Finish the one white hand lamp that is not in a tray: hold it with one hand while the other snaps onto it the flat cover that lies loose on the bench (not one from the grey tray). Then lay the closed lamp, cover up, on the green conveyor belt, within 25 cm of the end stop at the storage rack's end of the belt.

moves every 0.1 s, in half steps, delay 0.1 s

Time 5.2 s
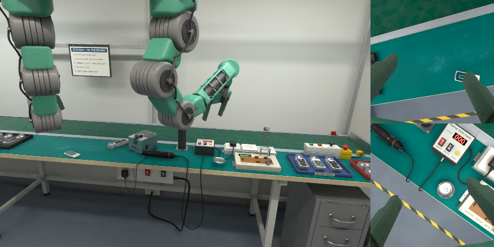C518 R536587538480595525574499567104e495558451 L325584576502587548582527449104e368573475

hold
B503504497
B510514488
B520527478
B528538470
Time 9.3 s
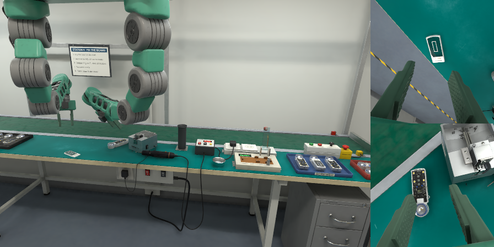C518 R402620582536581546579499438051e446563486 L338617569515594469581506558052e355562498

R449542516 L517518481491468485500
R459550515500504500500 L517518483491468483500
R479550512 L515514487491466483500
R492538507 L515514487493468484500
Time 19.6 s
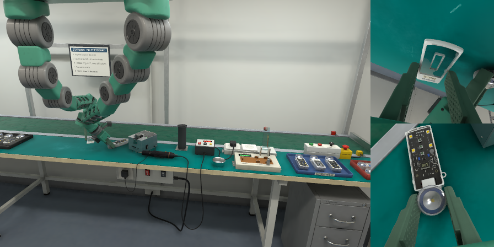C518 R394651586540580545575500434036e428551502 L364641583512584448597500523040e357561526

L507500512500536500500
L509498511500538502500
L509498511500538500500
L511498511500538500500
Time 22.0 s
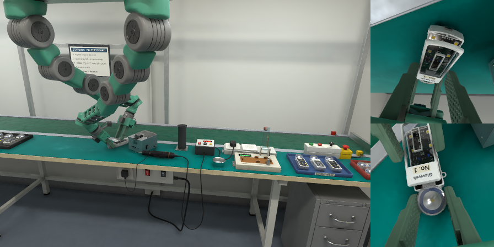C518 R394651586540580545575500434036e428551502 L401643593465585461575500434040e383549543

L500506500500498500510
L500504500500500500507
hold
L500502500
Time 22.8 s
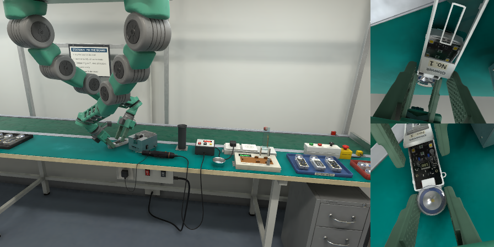C518 R394651586540580545575500434036e428551502 L401645593465585460576500435047e383549544

L496492494500504500479
L496494494
hold
hold
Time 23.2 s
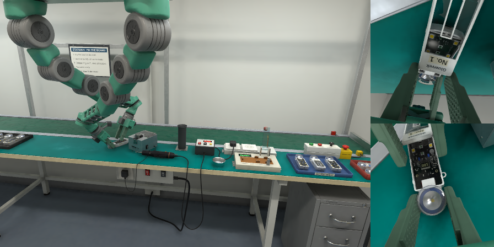C518 R394651586540580545575500434036e428551502 L400644592465585461575500433035e382550541

hold
hold
L498498496500500500527
L493496492
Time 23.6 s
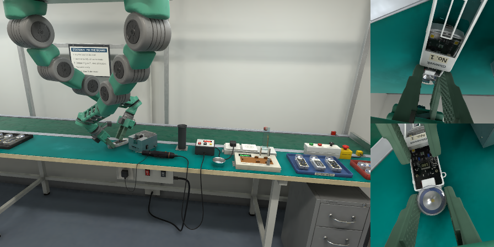C518 R394651586540580545575500434036e428551502 L400644592465585461575500433026e382550541

L493496490
L493498492
hold
hold
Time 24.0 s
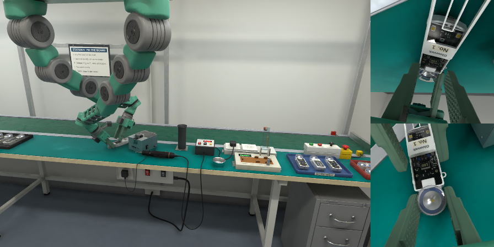C518 R394651586540580545575500434036e428551502 L399643590465585461575500433042e381552539

hold
hold
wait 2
L509500511504500496500
L522502524508500493500
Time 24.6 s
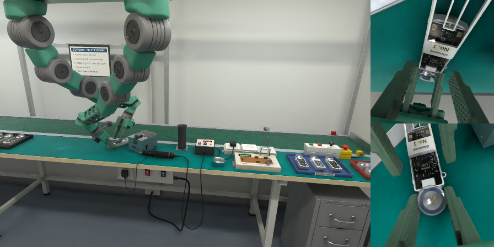C518 R394651586540580545575500434036e428551502 L399643591465585461575500433053e380552539

L537502541511500489500
L546506549515500487500
L537510543513498489500
L526514528508498493500
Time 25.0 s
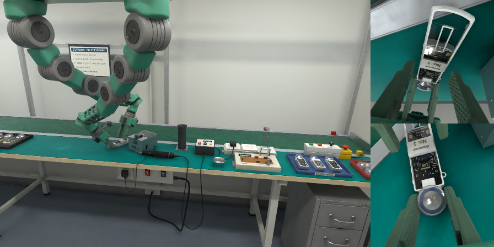C518 R394651586540580545575500434036e428551502 L406644598471590468574500433053e383550542

L513514517504500496500
L507512508
hold
L500502500
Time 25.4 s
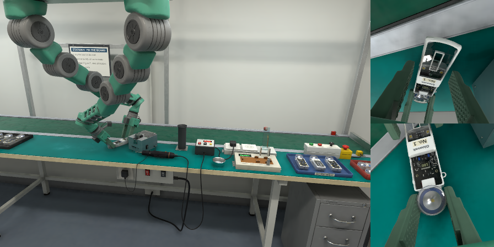C518 R394651586540580545575500434036e428551502 L409647602474592470575500434053e385546547

hold
L500502500500500500460
L500500500500500500460
L500500500500500500460
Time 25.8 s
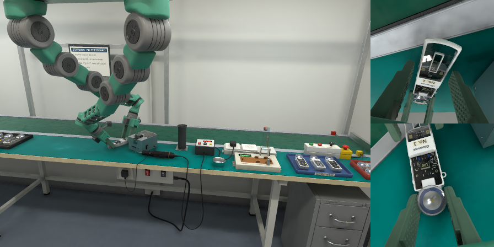C518 R394651586540580545575500434036e428551502 L410647602474592471575500434053e385546547

hold
hold
L500500500500500500460
L500500500500500500460
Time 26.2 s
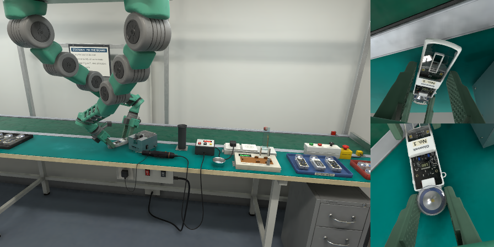C518 R394651586540580545575500434036e428551502 L410647602474592471575500434042e385546547

L500500500500500500490
L500500500500500500490
L500500500500500500490
hold
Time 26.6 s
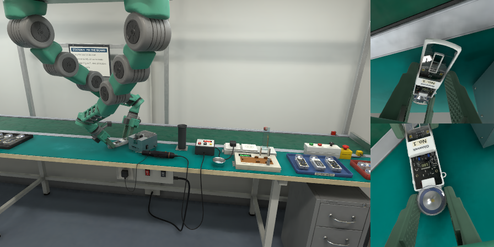C518 R394651586540580545575500434036e428551502 L410647602474592471575500434040e385546547

hold
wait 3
L500494500
L498488498
L489484489
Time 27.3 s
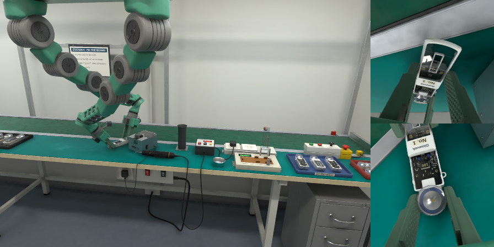C518 R394651586540580545575500434036e428551502 L410646602474592471575500434040e385547546

L478486476
L471492466
L471498466
L476500474
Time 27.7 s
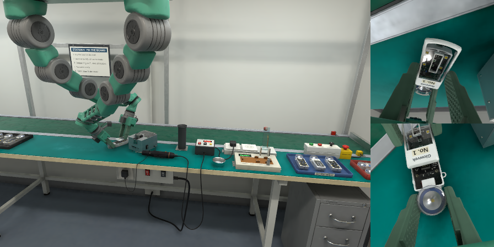C518 R394651586540580545575500434036e428551502 L405644597474592471575500434040e380554538

L485500483
L493500492
hold
hold
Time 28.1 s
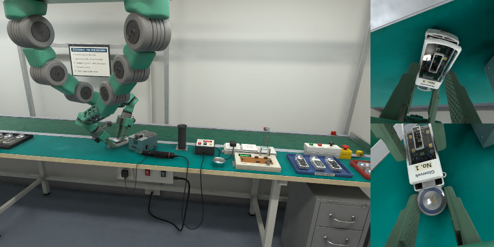C518 R394651586540580545575500434036e428551502 L402644594474592471575500434040e377557533

L498508498
L496514496
L496512498
L500506500500500500510
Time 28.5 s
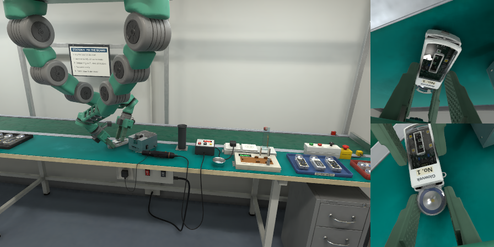C518 R394651586540580545575500434036e428551502 L402646594474592470575500434040e377557533

L500504500500500500509
L502504500
hold
hold
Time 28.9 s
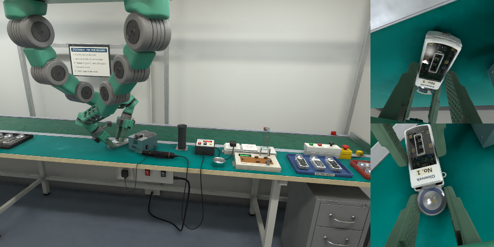C518 R394651586540580545575500434036e428551502 L402646594474592470575500434044e377557533

hold
hold
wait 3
L498500500496500504500
L498498500493500509460
